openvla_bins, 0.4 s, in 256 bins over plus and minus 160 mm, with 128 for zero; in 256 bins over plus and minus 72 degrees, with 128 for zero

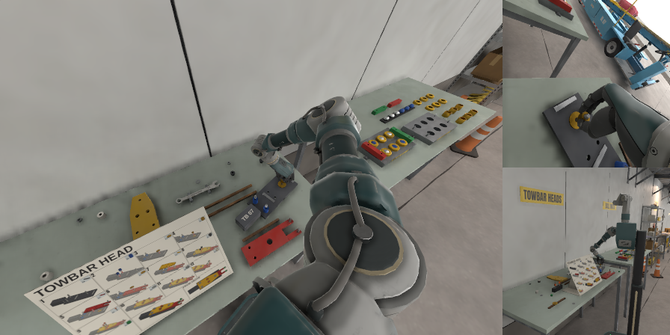R 152 52 858, 3 66 75, 96 18 -19, 11, tips 15 32 124, 24 55 125, 6 60 125, -10 43 56, -22 42 51. Base. Head -45 50. Camera 751, 0 -64 -77

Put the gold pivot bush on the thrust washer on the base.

128 138 141 128 128 128 0 128 128 128 128 128 128 128 128 128 128 128 128 128 128 128 128 128 128 128 128
